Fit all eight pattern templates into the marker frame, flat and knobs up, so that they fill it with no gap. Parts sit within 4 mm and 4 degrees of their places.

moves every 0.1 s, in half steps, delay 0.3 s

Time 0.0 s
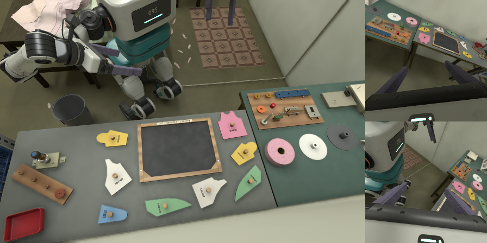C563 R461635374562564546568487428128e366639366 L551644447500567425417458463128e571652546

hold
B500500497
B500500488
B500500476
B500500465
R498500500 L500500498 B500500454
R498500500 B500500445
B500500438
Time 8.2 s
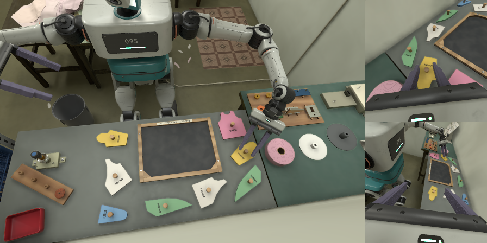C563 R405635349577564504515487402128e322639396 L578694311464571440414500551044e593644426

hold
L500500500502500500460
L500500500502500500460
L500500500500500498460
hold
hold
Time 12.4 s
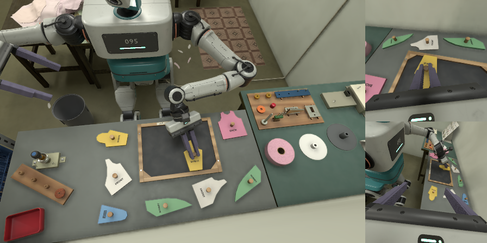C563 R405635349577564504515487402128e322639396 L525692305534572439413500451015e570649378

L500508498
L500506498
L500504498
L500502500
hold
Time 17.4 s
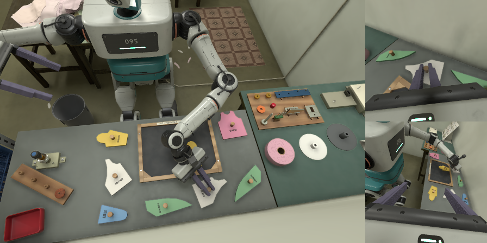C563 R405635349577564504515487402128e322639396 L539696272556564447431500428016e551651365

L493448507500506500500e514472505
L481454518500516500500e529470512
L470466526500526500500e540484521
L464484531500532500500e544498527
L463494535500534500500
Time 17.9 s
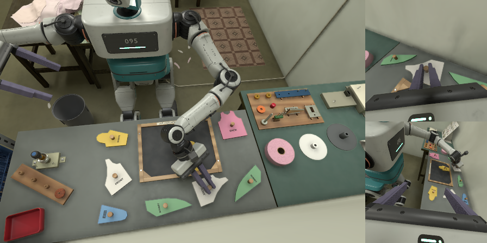C563 R405635349577564504515487402128e322639396 L537686274552564443427500432016e554646366

L461502537502534500500
L459502535502536500500
L459500535500536500500
L459500537500534500500
L459502537500534500500
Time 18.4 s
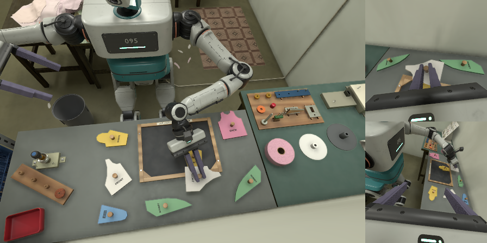C563 R405635349577564504515487402128e322639397 L526683284531563429408500460016e566646375

L459502535500536502500
L459500537502536502500
L459498537500536500500
L459500537500536500500
L459500537500536500500e527490532
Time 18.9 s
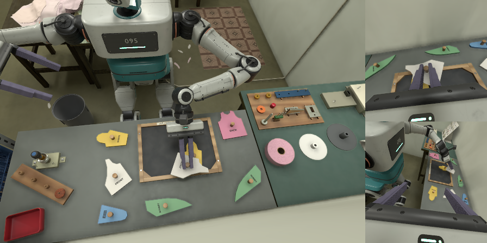C563 R405635349577564504515487402128e322639397 L514684294506563423400500493016e575646384

Re502504498 L457500538500536500500
L459500539502536500500
L459500539502536500500
L459502537500536502500
L459502537500536502500
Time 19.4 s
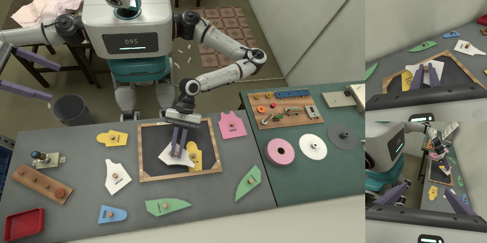C563 R405634349577564504515487402128e322639396 L503683305479563426404501527016e582644393

L459500539500536500500
L461500539500534500500
L459500539502534500500
L459500539502536500500
L461502539500536500500
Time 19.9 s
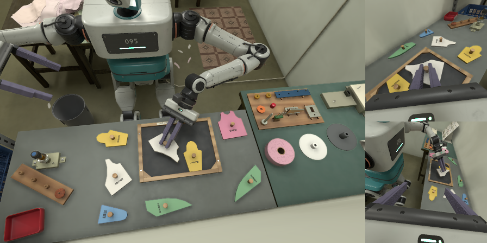C563 R405635349577564504515487402128e322639396 L491684316455563437419500558016e585644398

L465508537498534500500
L468518533500530500500
L478526522500520500500
L487532511500510500500e498506496
L494524504
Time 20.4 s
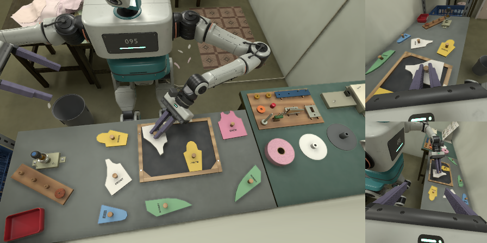C563 R405635349577564504515487402128e322639396 L481685325439563453439500579016e585644399

L500512502
L502506500
hold
L500500500
hold
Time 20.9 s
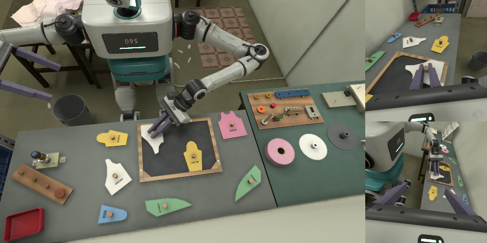C563 R405635349577564504515487402128e322639396 L479691328435563457445500584016e585645398

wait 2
L500504498500502500500
L500506498
L502508498
L502510498
L500510500
L500508500
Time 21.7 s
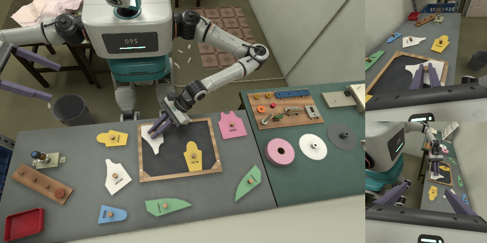C563 R405635349577564504515487402128e322639396 L479692327435563458446500584016e585646398

L498508502
L498508502
L498506502
hold
L500502500
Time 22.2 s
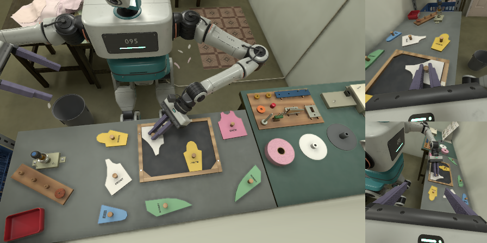C563 R405635349577564504515487402128e322639396 L479694327435563458446500584016e585647398

L500502500
hold
hold
R500500500500500500460 L500502500500500500529
R500500500500500500460
R500500500500500500460
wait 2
R500500500500500500460
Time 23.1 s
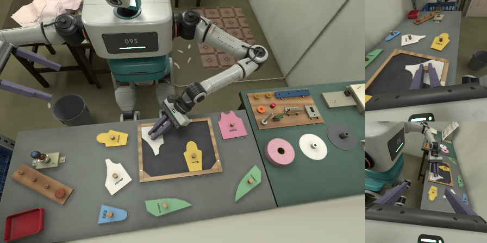C563 R405635349577564504515487402128e322639396 L479695327435563458446500584016e585647398

R500500500500500500460
R500500500500500500460
R500500500500500500460
R500500500500500500465
hold
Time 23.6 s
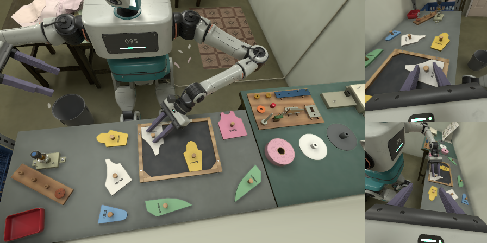C563 R405635349577564504515487402088e322639396 L479695327435563458446500584045e585647398

hold
R502504498 L500494500
R506510496 L500484500
R517524489502502502500 L504464500
R532544479502506504500 L510438499500498500500
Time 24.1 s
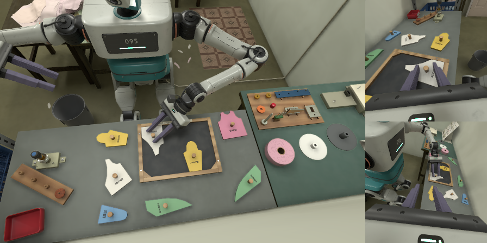C563 R405635349577564504515487402045e322639396 L479695327435563458446500584045e585647398

R544558472502506504500 L526420498500492500500
R548564468504506504500 L546416498500486500500
R549566464504508506500 L564418499500482500500
R551568464502508506500 L574422498502480500500
R553566466502508506500 L578440498502480500500
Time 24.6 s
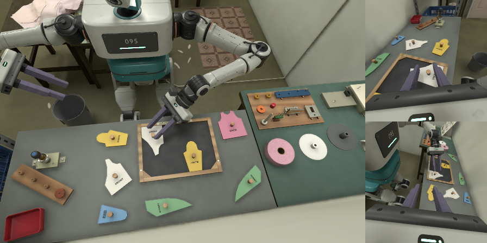C563 R413646344575566502512490401045e324642392 L483679327437563455442500582045e587641403

R551566466504508506500 L578466496500478500500
R551566464504508504500 L578486496500478500500
R551566464504508504500 L578496498500478500500
R547566466504508506500 L580502498500478498500
R546566468502508506500 L580502498500478498500
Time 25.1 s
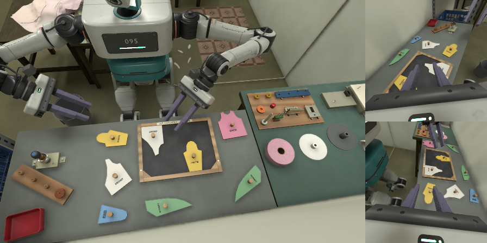C563 R427665334572570500506495400045e330650380 L504664327447564444427500568045e592637418

R534564477502508504500 L580500498500478500500
R519562486504506502500 L580500498500478500500
R507550493 L578500498500478500500
R502530498 L578500498502476500500
R500512500500500500500 L580500498502476500500
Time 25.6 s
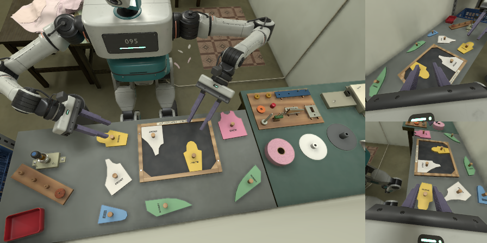C563 R439683326569572499499499400045e337658372 L527663327460564434414500551045e594638434

R500504502 L580500498500478498500
L580500498500478498500
R500500500 L578500498500478500500
L580500498500478500500
Re500500500 L580500500500478500500e497508518
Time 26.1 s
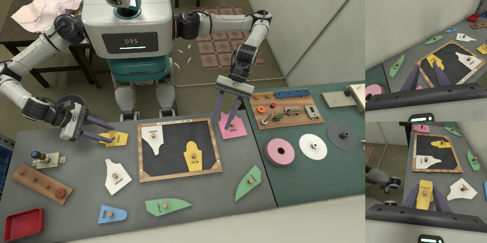C563 R440689326569572499499500400045e337659373 L549663326476564427405500531045e593638444

L576500500500478500500
L570500498500478498500
L554502500502484498500
L532500499500492500500
L514500499500496500500
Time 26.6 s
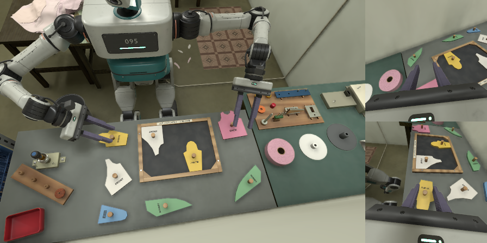C563 R440689326569572499499500400045e337659373 L569663326490564424401499513045e592639448

hold
hold
hold
hold
R500508500
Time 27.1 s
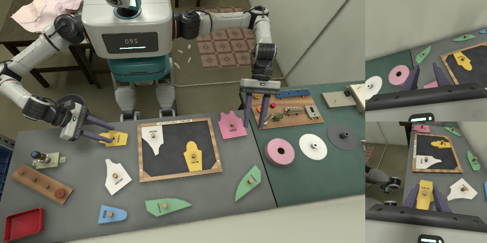C563 R440689326569572499499500400045e337659373 L577664326497564424400500505045e592639449

R500518500e496498504
R500524500
R498524500
R498524500
R500518500
R500510500
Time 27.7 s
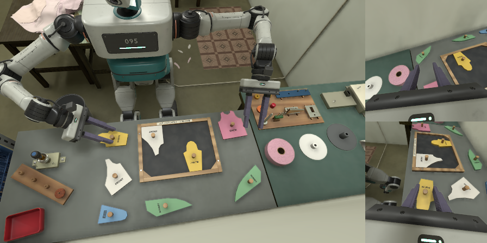C563 R440692326569572499499500400045e337659373 L577664326497564424400500505045e592638449

hold
R500500500
hold
R500500500500500500460
R500500500500500500460
R500500500500500500460
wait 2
R500500500500500500476
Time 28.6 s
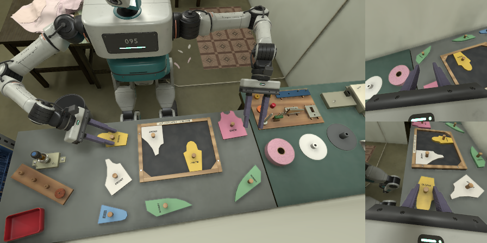C563 R440696326569572499499500400045e337661374 L577664326497564424400500505045e592639449

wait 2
R500498500
R500492500
R502480500
R504462498500502500500
R510450497500506500500
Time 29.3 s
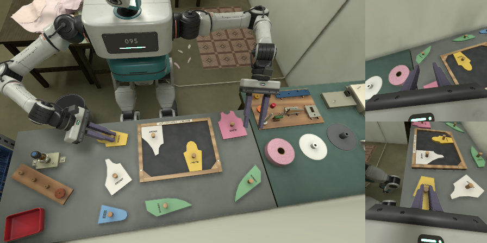C563 R440696326569572499499500400015e337661374 L577664326497564424400500505045e592639449

R523454490500516500500
R537466483500526500500
R546482478500532500500
R548494476500534500500
R548498476500536498500
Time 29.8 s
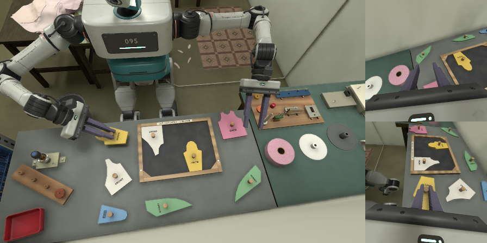C563 R443686325569573494492500400015e338658371 L577664326497564424400500505045e592639449

R550500478500536498500
R550500478500536500500
R548500476500536500500
R548498476500536498500
R548498478500536498500
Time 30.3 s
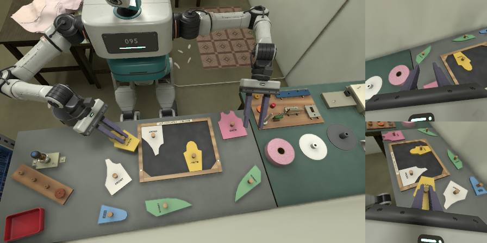C563 R458684318562573471458500409015e350659360 L577664326497564424400500505045e592639449

R548498478500536500500
R548500476500536500500
R548500476500536500500
R548500478500536500500
R548500478498536500500
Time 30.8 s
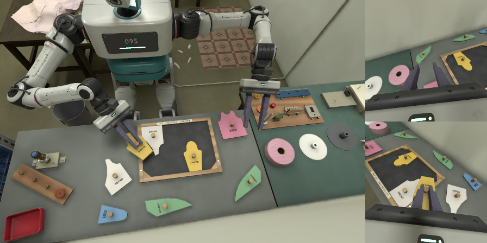C563 R470684313551573453432500427015e366661350 L577664326497564424400500505045e592639449

R548500478498534500500
R547500480500534500500
R547500480500534498500e590470493
R545510480500532500500e580460496
R539518483500528500500e568466501
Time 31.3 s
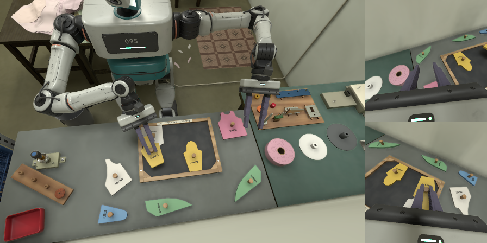C563 R485684306529573438410500457015e397659343 L577664326497564424400500504045e592639449

R525526490500518498500e544478502
R514528495500510498500e518482501 L500498500
R504524498e506488500
R502514500e498490498
hold
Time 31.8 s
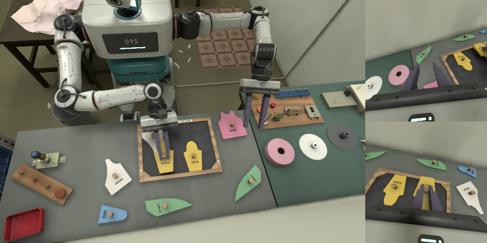C563 R495688302513573432402500481015e412652343 L577664326497564424400500505045e592639449

hold
hold
hold
R500504500
R500508502
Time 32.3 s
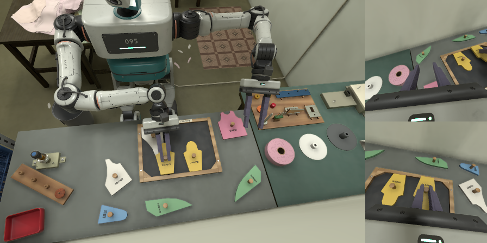C563 R495691301512573432402500482015e412649343 L577663326497564424400500505045e592639449

R498510502
R498510502
R500510500
R500510500
R500508500
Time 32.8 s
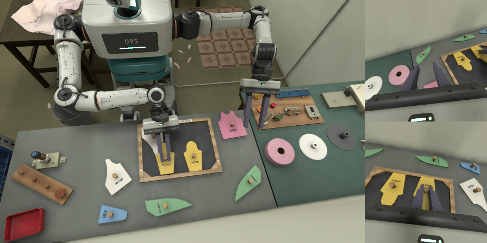C563 R495693301513573432402500482015e412650343 L577663326497564424400500505045e592639449

R500508500
R500506500
R500504500
hold
hold
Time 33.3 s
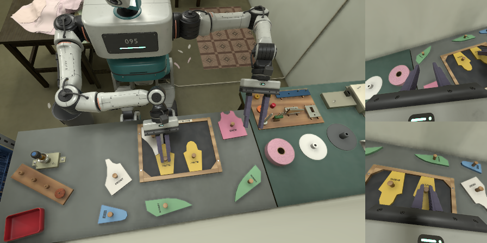C563 R495695301512573432402500482015e412651343 L577663326497564424400500505045e592639449

R500502500500500500529
hold
hold
hold
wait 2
R500494500
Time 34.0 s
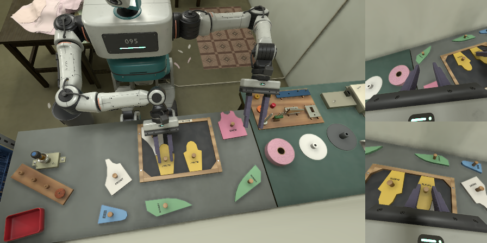C563 R495696302512573432402500482044e412652343 L577663326497564424400500505045e592639449

R500488500
R500474496
R499458488498500500500
R501454468496502500500
R503464442492504499500
R502480422490504499500
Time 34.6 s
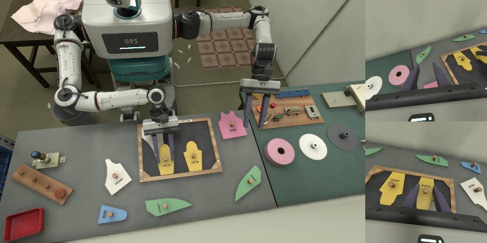C563 R495693301513572432402500482044e412650343 L577663326497564424400500505045e592639449

R503492407488504499500
R504498403486504497500
R504498401486502497500
R502502406488502499500e527492506
R503506415488504499500e531484510
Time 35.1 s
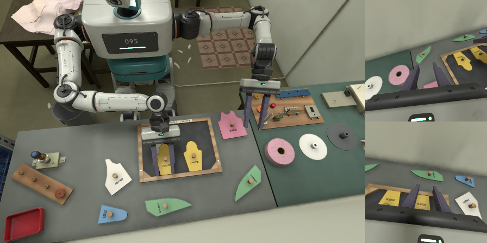C563 R496685284510567427401500486044e415646343 L577663326497564424400500505045e592639449

R503508434490502497500
R501514460492500499500
R501520482
R502514496
R502508500500500498500
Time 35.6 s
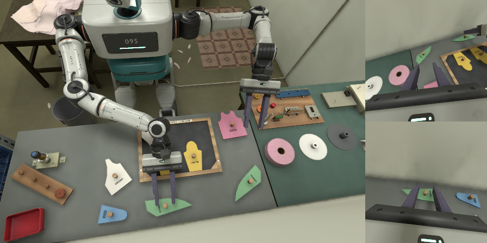C563 R497686259509558419401500489044e423645345 L577663326497564424400500505045e592639449

hold
hold
hold
hold
R500508500
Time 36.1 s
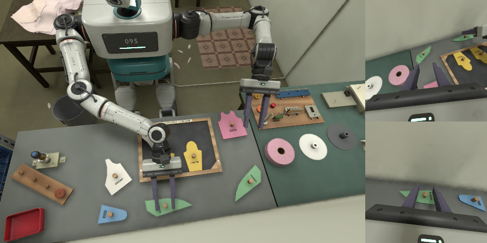C563 R497689257509557419401500489044e424646346 L577663326497564424400500505045e592639449

R498518500
R498524502
R500524500e500504502
R500522500e506498500
R500518500e506498500
R500510500
